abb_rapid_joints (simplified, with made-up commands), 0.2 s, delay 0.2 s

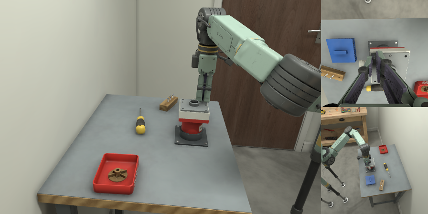R joints -39 105 70 117 67 101 108, 592 -154 138, 0 1 -100, 19 98 1, 7. Torso joints 584. Base. Camera 820 630 473, -10 -90 -43, -100 9 4
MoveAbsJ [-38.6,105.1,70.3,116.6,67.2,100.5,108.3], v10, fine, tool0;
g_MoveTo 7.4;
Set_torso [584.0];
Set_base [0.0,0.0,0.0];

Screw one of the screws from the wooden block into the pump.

MoveAbsJ [-37.3,103.1,69.0,117.1,68.4,102.3,160.6], v40, fine, tool0;
g_MoveTo 14.6;
Set_base [-0.2,0.1,0.0];
